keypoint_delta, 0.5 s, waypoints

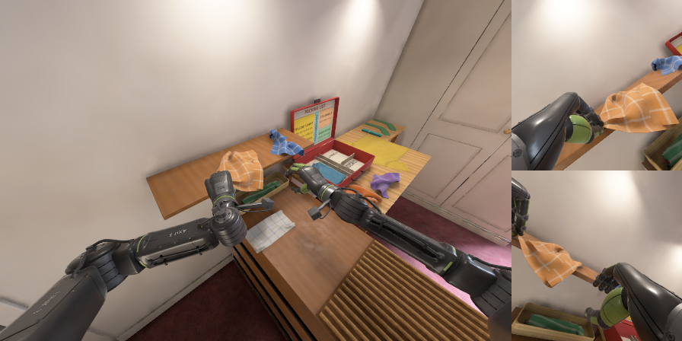R 132 420 471, -41 70 59, -28 -71 65, 42, tips 15 18 124, 21 75 125, 4 75 125, -12 76 122, -27 78 109. L -99 396 423, -13 73 67, 29 67 -68, 0, tips 13 -41 125, 19 -50 125, 5 -50 126, -13 -47 122, -27 -49 109. Base. Head -3 38. Camera 1449, 0 62 79, 100 0 0

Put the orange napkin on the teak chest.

R466544472492497504487485502t500499500i500501500m500501500r500500500l500500500 L500500500t505478491i500513495m500506497r500500500l500500500 B500500500
